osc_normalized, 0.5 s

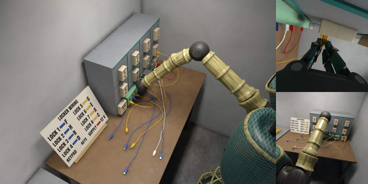R 889 -407 191, 18 -98 1, -1 1 100, 14. Base. Camera 295 818 1265, 36 -61 -71, -86 -51 0

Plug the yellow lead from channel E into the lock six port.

[-0.007, -0.004, -0.001, -0.001, -0.003, -0.009, 0.43, 0.002, 0.000, 0.002]
